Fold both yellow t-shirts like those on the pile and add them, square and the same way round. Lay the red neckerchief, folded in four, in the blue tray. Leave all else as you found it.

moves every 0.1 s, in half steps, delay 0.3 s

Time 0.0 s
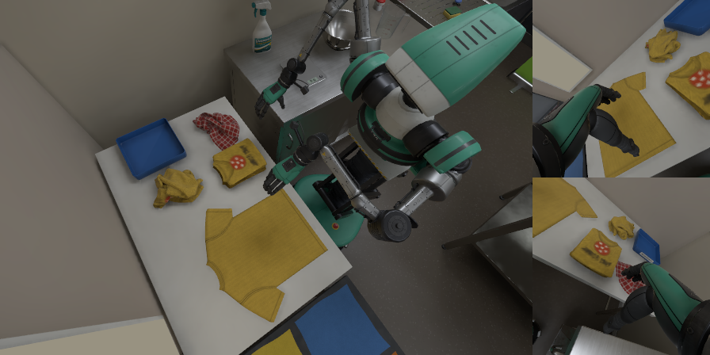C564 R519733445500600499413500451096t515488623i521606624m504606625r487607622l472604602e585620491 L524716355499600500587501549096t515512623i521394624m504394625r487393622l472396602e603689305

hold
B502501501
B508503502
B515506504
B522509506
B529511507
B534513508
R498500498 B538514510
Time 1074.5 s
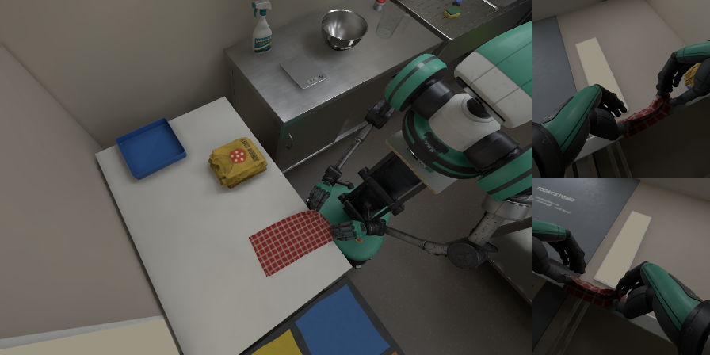C564 R574776348454537419473407474017t515531624i521563626m504562625r487563622l472565609e643736448 L587774324407535489533593514017t515469625i521437626m504437625r487437622l472435609e685723292

R504500504
hold
Rm500501500
hold
hold
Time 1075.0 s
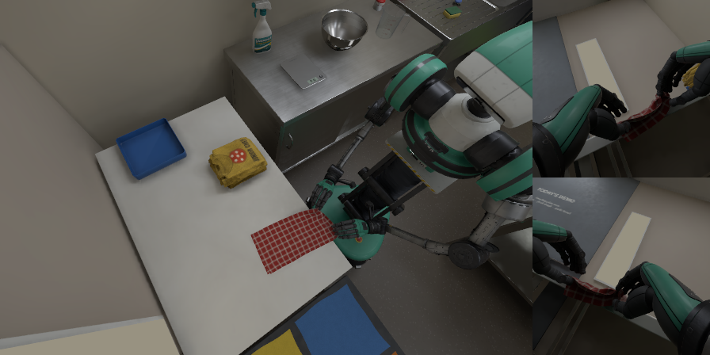C564 R576776349454537419473407474017t515531624i521563626m504563625r487563622l472565609e643735450 L589774325407535489533593514017t515469625i521437626m504437625r487437622l472435609e686723292

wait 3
Rm500499500
R500500500t500494500i501507499m500506500r500506500l500506500 Lt500505500i500495500m500495500r500495500l500495500
R500504502t500489500i501514499m500513499r500510500l500510500 Lt500510500i500490500m500489500r500490500l500489500
R502508502t500486500i500515499m500515499r500513500l500513500 L500502502t500515500i500485500m500486500r500490500l500487500
R502508502i500509500m500509500r500510500l500510500 L498502502t500517499i500484499m500485500r500487500l500484500
R502506502 L498502502t500517499i500483499m500483500r500486501l501484499
R502506502 L498502500t500512500i500489500r500486500l501490499
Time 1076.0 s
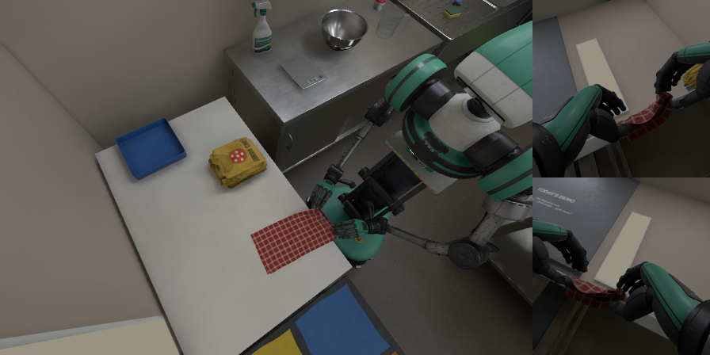C564 R576777349454537419473407474039t515521624i521575625m504575625r487573622l472575610e643735450 L589774325407535489533593514037t515479625i521427626m504427625r487428622l472425609e686723292

R502508502 Lr500490500
R502506502 L498502502
R502504502 L498504502
R502504502 L498504500
R500504502 L500504500
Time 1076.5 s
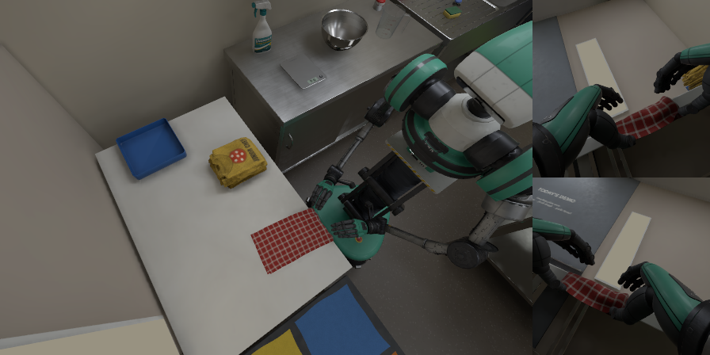C564 R577779350454537419473407474048t515516624i521578625m504579625r487579622l472581609e643735449 L588775326407535489533593514072t515497625i521410625m504410625r487410622l473410608e685723292

R500502500 L500504500
L498506498498500502500
L498506498
L498506500498500504500
L496508500
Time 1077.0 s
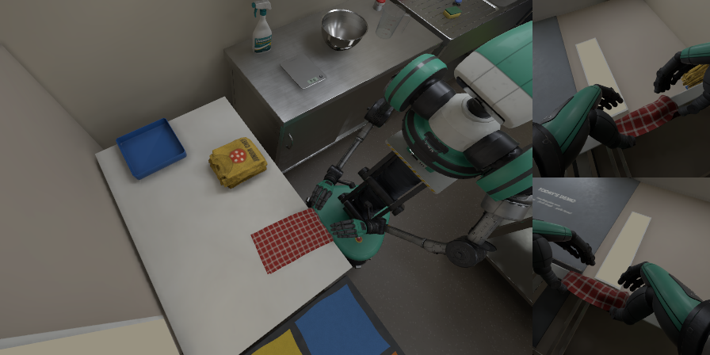C564 R577780350454536419473407474048t515516624i521578625m504579625r487579622l472581609e642735449 L588776326407534489532594513072t515497625i521410625m504410625r487409622l473410608e685724294

L496508498498500504500
L496508496498500504500
L494508496498500504500
L494508496498500504500
L494508496
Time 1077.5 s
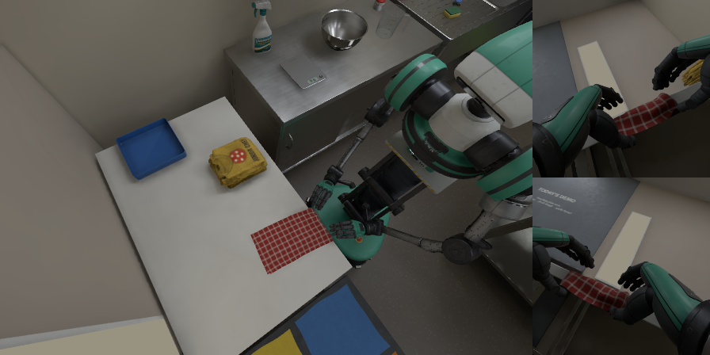C564 R577780350454537419473407474048t515516624i521578625m504579625r487579622l472581609e642735449 L587778325405530488529595512072t515497625i521410625m504410625r487409622l473410608e683725296

L494506496498500504500
L492504494
L492502496
L492500496
L492500494
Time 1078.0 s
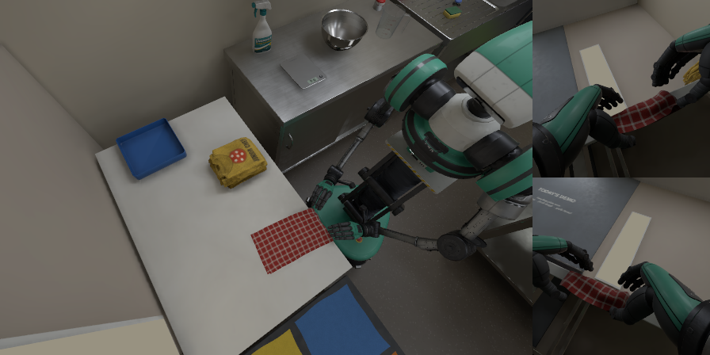C564 R577780350454537419473407474048t515516624i521578625m504579625r487579622l472581609e642735449 L585780324404527488526596510072t515497625i521410625m504410625r487409622l473410608e680727299

L492500494
L492500494
L490500494
L490500494
L490500494
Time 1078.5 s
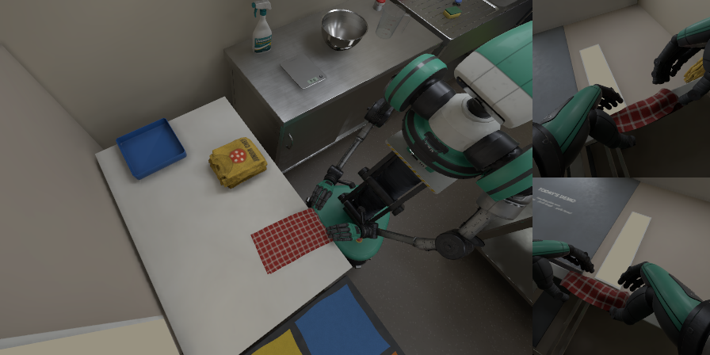C564 R577780350454537419473407474048t515516624i521578625m504579625r487579622l472581609e642735449 L583780323404527488526596510072t515497625i521410625m504410625r487409622l473410608e679727300

L490500494
L488500494
L488500492
L488500492
L488500492
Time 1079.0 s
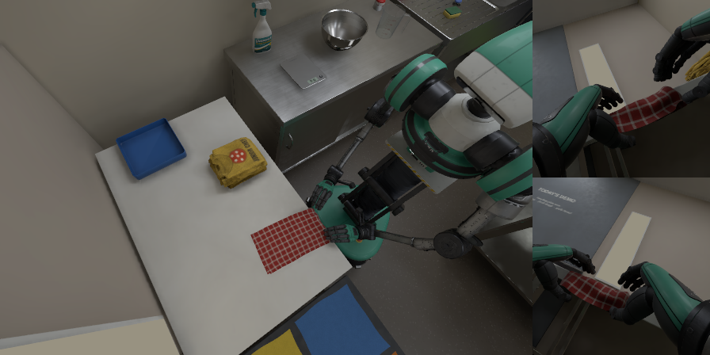C564 R577780350454537419473407474048t515516624i521578625m504579625r487579622l472581609e642735449 L580780321404527488526596510072t515497625i521410625m504410625r487409622l473410608e677727301

L488500492
L486500492
L490500494
L494498496
hold
